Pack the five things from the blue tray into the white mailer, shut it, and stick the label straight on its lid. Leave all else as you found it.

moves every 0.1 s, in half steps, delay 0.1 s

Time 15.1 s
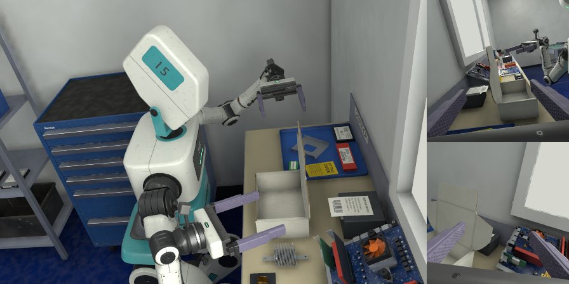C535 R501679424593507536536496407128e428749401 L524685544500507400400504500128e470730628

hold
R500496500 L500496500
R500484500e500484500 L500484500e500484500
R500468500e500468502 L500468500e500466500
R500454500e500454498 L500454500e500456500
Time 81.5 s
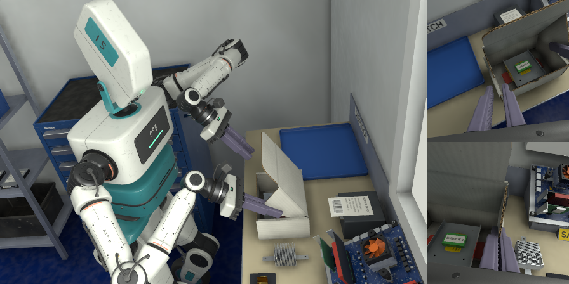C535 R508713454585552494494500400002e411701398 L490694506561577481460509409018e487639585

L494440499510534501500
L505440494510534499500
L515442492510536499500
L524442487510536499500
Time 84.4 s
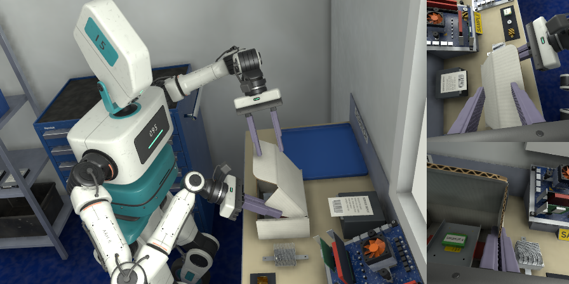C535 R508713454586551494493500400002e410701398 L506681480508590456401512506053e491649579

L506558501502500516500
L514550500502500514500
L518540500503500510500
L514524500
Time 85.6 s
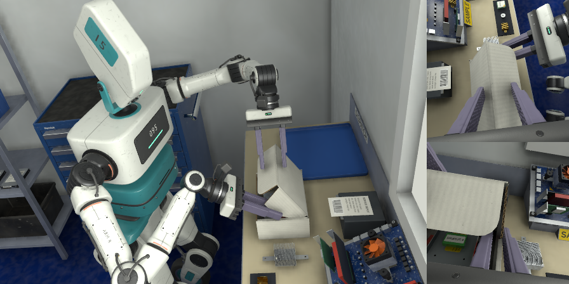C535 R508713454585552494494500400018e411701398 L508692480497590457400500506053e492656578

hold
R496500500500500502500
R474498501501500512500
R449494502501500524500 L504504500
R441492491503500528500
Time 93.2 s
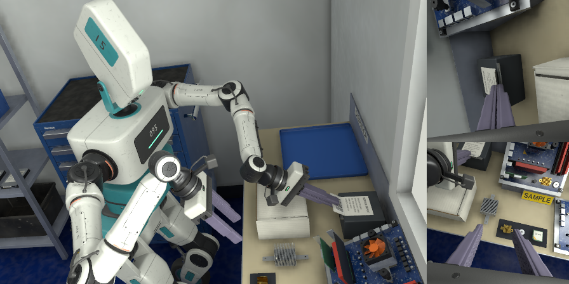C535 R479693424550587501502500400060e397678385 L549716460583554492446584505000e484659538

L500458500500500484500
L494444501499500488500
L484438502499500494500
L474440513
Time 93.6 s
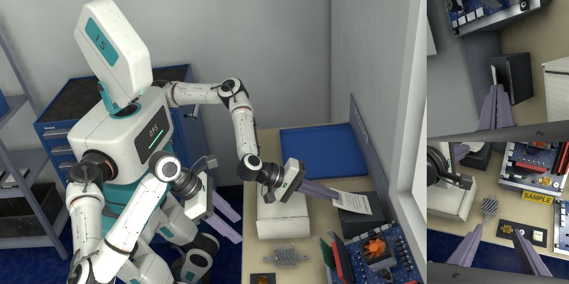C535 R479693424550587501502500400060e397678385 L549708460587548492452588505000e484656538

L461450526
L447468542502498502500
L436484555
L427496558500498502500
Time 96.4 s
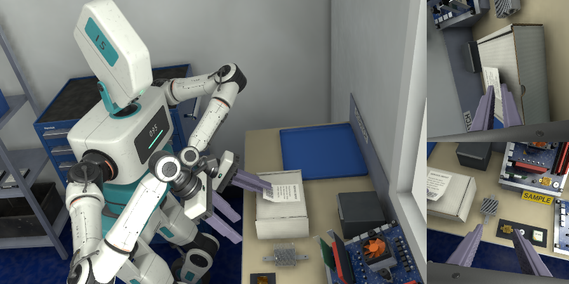C535 R479693424550587501502500400060e397678385 L502713480584554493446584505013e483646542

hold
L484498500e491484491
L468494502e480468480
L457492503e473460475
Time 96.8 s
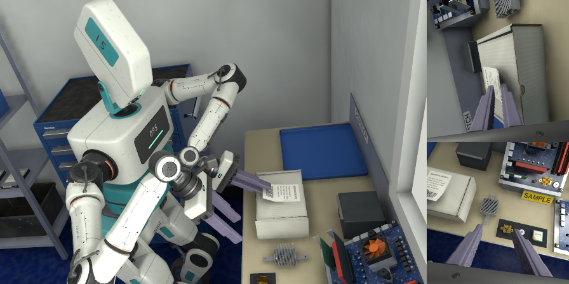C535 R479693424550587501502500400060e397678385 L501713480584554493446584505013e483645541

L463490504500498502500e474466479
L496478502499498506500e491468509
L532466498501500510500
L569480496501500510500
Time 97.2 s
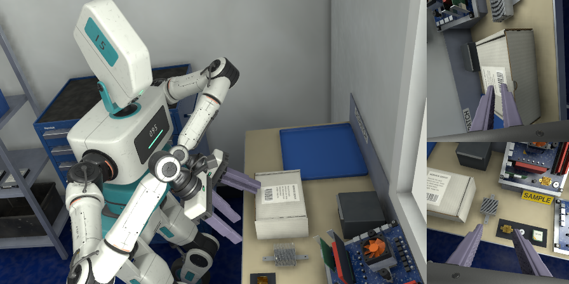C535 R479693424550587501502500400060e397677385 L495710480583555493445583504013e478637539

L591502492501500510500
L600516491501500510500
L595516492501500508500
L571518494499502506500
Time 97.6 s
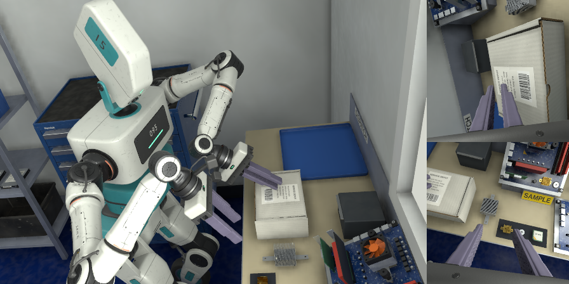C535 R479693424550587501502500400060e397677385 L513708479578562494438578505013e483638548

L543522497
L518526498
L506526499500500500500
L500518500
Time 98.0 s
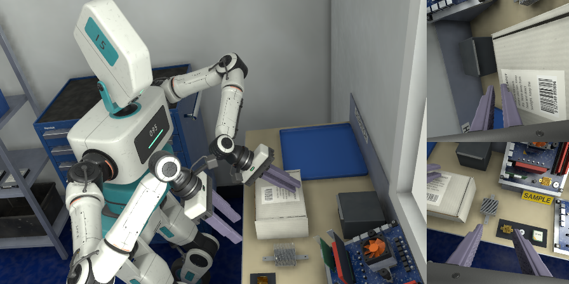C535 R479693424550587501502500400060e397677385 L524714478576564493436577505013e486642551

L500508500
L500496500
L494484501
L463482504
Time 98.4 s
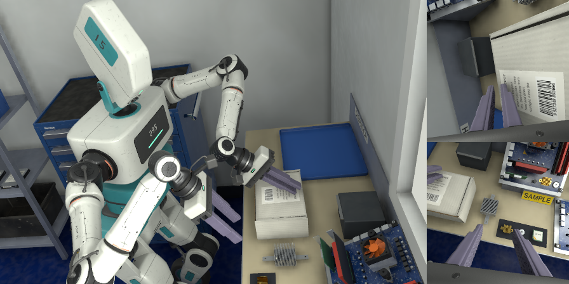C535 R479693424550587501502500400060e397677385 L524714478576564494436577505013e485642551

L435494505
L449514502
L482526500
L500522500
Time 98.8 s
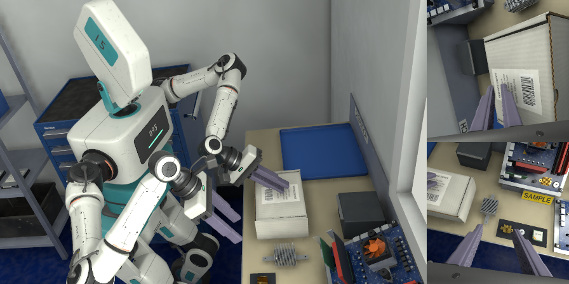C535 R479692424550587501502500400060e397677385 L514713479576564493436577505013e484641549

L502508500
L502494500
L496482502
L463480504e489480493
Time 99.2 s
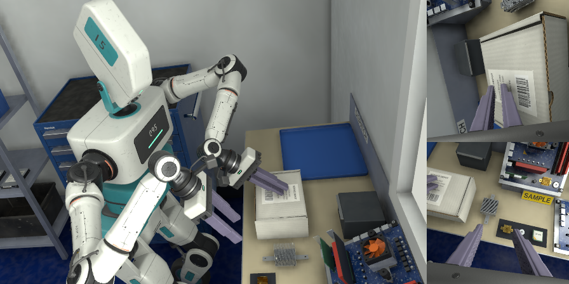C535 R479693424550587501502500400060e397677385 L514714479576564494436577505013e485641549

L435492505
L451514503
L484530500
L500524502
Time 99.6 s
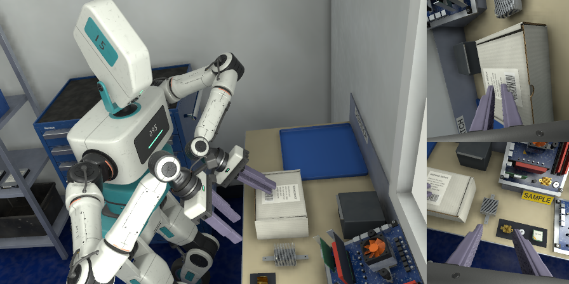C535 R479692424550587501502500400060e397677385 L505714479576564493436577505013e483640546

L500510500
hold
hold
L500484500
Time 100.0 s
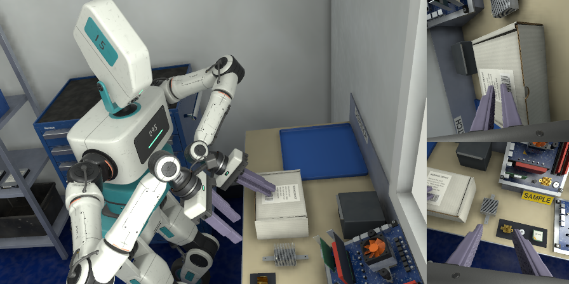C535 R479692424550587501502500400060e397677385 L505715480577564493437577505012e483640545

L498460504502500502540
L488444519501504506540
L476444540501506510540
L464448556502508514540
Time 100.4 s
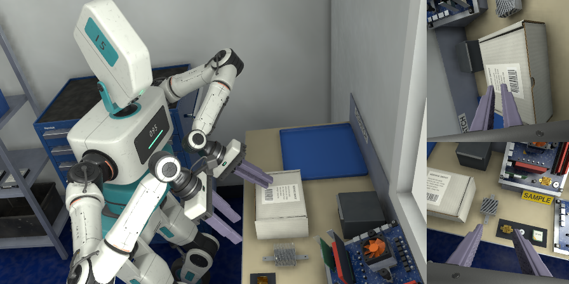C535 R479693424550587501502500400060e397678385 L502705484574567492433574507013e483634553

L454452567504512517540
L450454569502512518533
L452458567502510518500
L464468552505508513500
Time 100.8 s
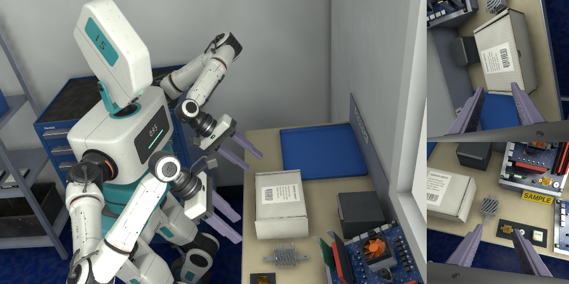C535 R479692424550587501502500400060e397678385 L492695498564576487425565514054e483628573

L476480534503506508500
L488490515
L497498506
hold
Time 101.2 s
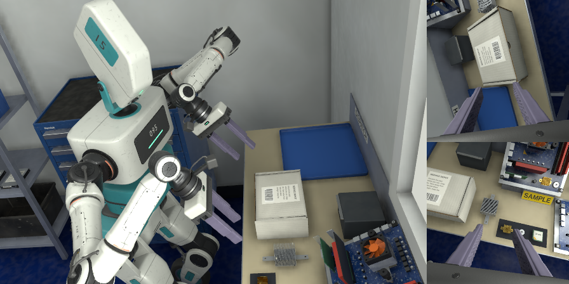C535 R479693424550587501502500400060e397678385 L488692503560578486423562517061e482628578

hold
hold
hold
hold
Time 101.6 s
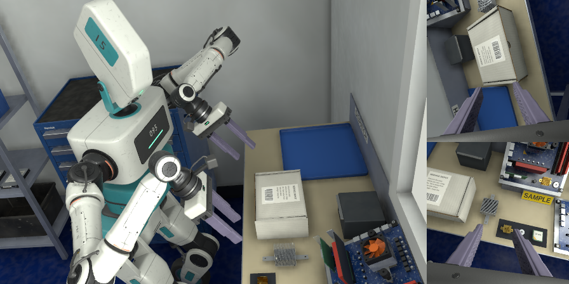C535 R479693424550587501502500400060e397677385 L488692503560578486423562517061e482628578

hold
hold
hold
hold
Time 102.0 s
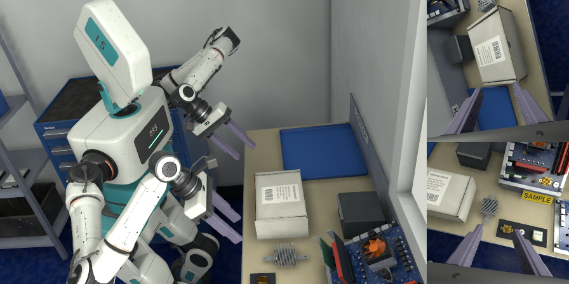C535 R479693424550587501502500400060e397677385 L488692503560578486423562517061e482628578

done
